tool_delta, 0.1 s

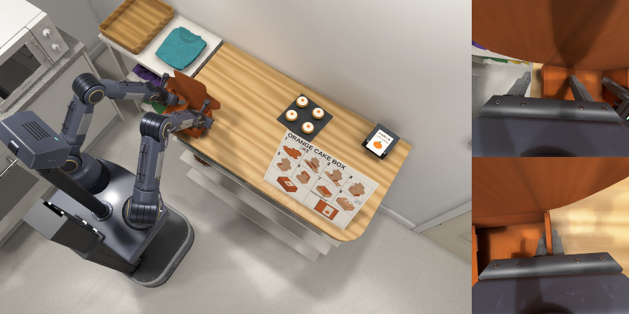R -142 1650 874, 25 87 43, 87 0 -49, 6. L -294 1603 964, 38 86 35, 82 -14 -55, 77. Base. Camera 1671, 0 93 38, 100 0 0

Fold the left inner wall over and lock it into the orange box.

R498501503500500500499 L491502512508500500460 B500500500
